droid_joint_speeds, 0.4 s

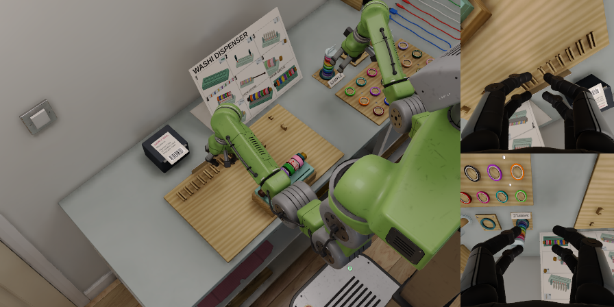R joints 26 -3 59 64 56 -133 -65, 543 -386 211, 28 0 -96, -1 100 0, 50, tips 19 -33 147, 18 33 147, -18 33 147, -18 -34 147. L joints -7 4 50 50 139 116 22, 592 143 118, 16 1 -99, 58 81 10, 18, tips 18 17 147, 18 -17 147, -18 -17 147, -18 17 147. Torso joints 780. Base. Camera -86 640 1462, 42 -33 -84, -68 -74 -5

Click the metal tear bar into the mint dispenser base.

[0.00, -0.01, 0.01, 0.00, 0.00, 0.00, 0.00, 0.60, 0.000, 0.000, 0.000, 0.000, 0.000, 0.000, 0.000, 0.000, 0.000, 0.000, 0.000, 0.000, 0.04, 0.42, -0.29, -0.39, 0.22, -0.39, -1.01, 0.86, 0.000, 0.000, 0.000, 0.000, 0.000, 0.000, 0.000, 0.000, 0.000, 0.000, 0.000, 0.000, 0.000, 0.000, 0.000, 0.000]
